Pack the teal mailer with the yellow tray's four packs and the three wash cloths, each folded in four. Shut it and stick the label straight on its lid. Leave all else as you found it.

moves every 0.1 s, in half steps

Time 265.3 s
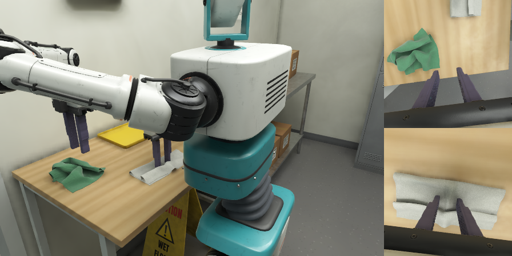C523 R475635480500600500564500577036e521561539 L417596438500600500582500443042e422519364

hold
hold
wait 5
R503514500500500500495
hold
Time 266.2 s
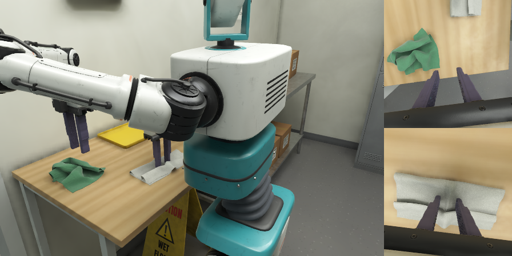C523 R475635480500600500564500577036e521561539 L417596438500600500582500443042e422519364

hold
hold
hold
hold
R501514502499502498495
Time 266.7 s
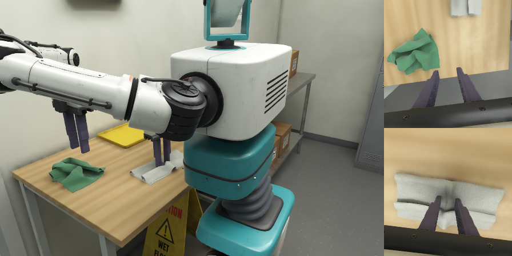C523 R475635480499600500564500577032e521561539 L417596438500600500582500443042e422519364

hold
hold
R503514500500500500500
R503514500500500500495
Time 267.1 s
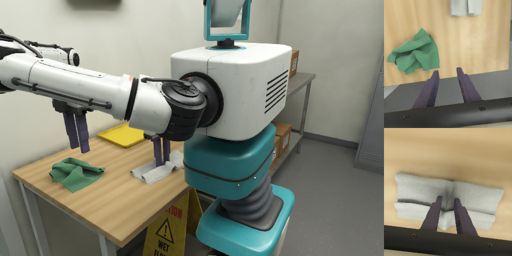C523 R475635480500600500564500577028e521561539 L417596438500600500582500443042e422519364

hold
hold
hold
R500514500500500500495
hold
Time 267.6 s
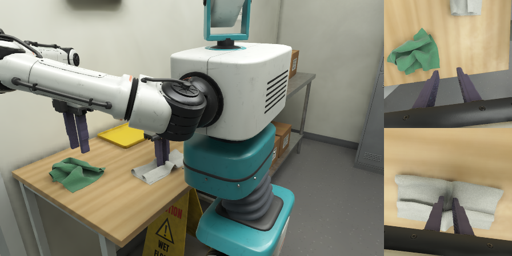C523 R475635480500600500564500577020e521561539 L417596438500600500582500443042e422519364

hold
hold
R501514502499500498495
hold
hold
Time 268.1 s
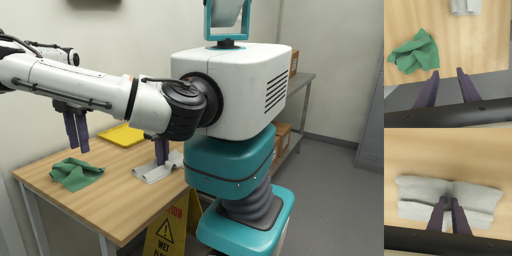C523 R475635480500600500564500577016e521561539 L417596438500600500582500443042e422519364

hold
R502514499500500500495
hold
hold
hold
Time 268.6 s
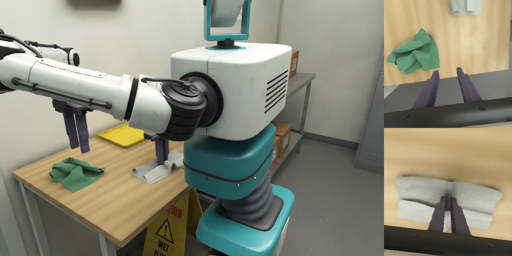C523 R475635480500600500564500577012e521561539 L417596438500600500582500443042e422519364

R502514499500502500496
hold
hold
hold
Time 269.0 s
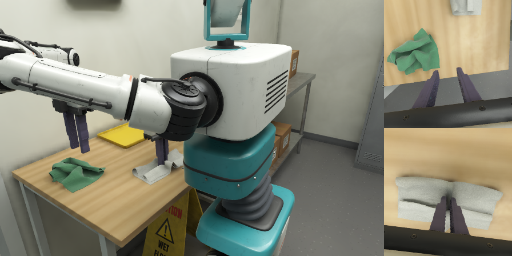C523 R475635480500600501565500576009e521561539 L417596438500600500582500443042e422519364

R502514499499500498497
hold
R503514500
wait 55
R503508500
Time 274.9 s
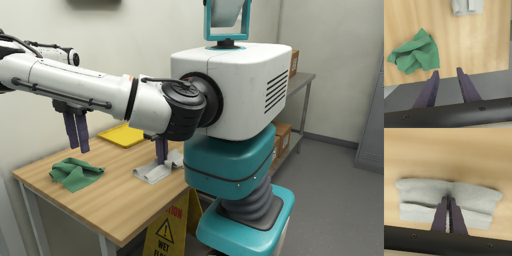C523 R474635480500600500565500576007e521561539 L417596438500600500582500443042e422519364

R503504500
R503494500
R503484500
R500478500500500500495
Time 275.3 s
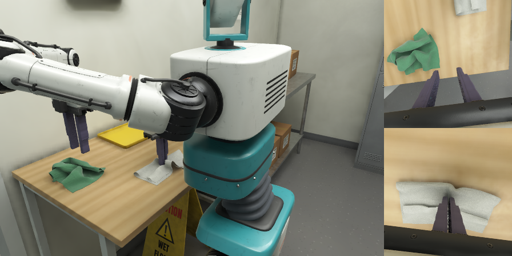C523 R475633480500600500565500576003e521560539 L417596438500600500582500443042e422519364

R500478500
R500478500
R500478500
R500474500
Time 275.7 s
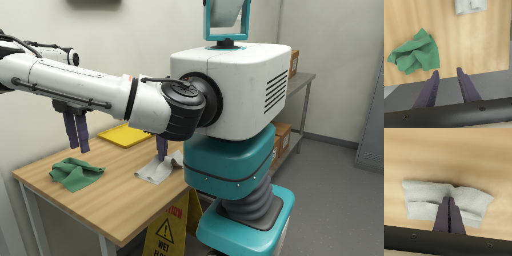C523 R475628480500600500565500576002e521558540 L417596438500600500582500443042e422519364

R500470500
R500468500
R499466498
R500466500
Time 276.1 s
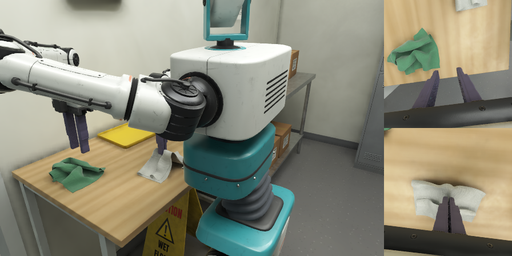C523 R475622480500600500565500576002e520555540 L417596438500600500582500443042e422519364

R500468500
R500468500
R500468500
R500468500e500478503
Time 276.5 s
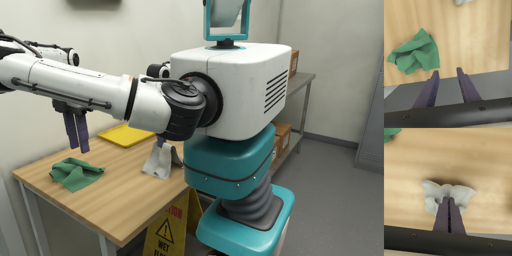C523 R475615480500600500565500576002e520551540 L417596438500600500582500443042e422519364

R500468500e500478503
R500468500e500482503
R500468500500500500500e500484503
R500466500e498482501
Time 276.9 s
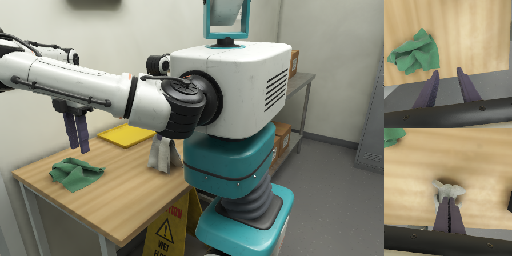C523 R475606480500600500565500576002e519547540 L417597438500600500582500443042e422519364

R500468500
R499474498
R500482500
R500490500
